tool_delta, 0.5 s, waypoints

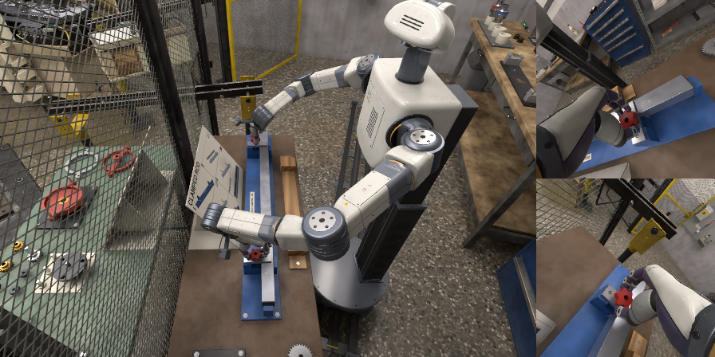R -54 881 1099, 0 100 0, -19 0 98, 32, tips 16 26 124, 24 72 125, 7 72 125, -10 42 56, -22 42 51. L -36 879 501, 1 100 0, -99 1 -14, 28, tips 23 -25 124, 24 -69 125, 3 -67 125, -10 -43 55, -22 -42 50. Base. Camera 985, 0 72 69, 100 -1 0

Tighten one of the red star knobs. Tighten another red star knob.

R496501499500499526486t503539482i498478494m499479492r500500500l501500500 L498499499499500526485t489459481i497523492m502519491r500501501l501500500 B500500500
